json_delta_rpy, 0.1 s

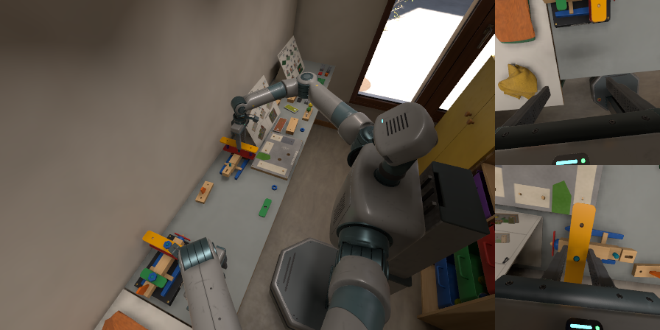R 651 -350 137, 0 -1 -100, 5 100 -1, 44. L 430 393 298, 0 0 -100, 0 -100 0, 128. Base. Camera 273 511 1052, 24 -60 -76, -93 -36 0

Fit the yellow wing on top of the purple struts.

{"right": {"position": {"x": -0.1, "y": 0.2, "z": -2.8}, "grip": 0.27}}
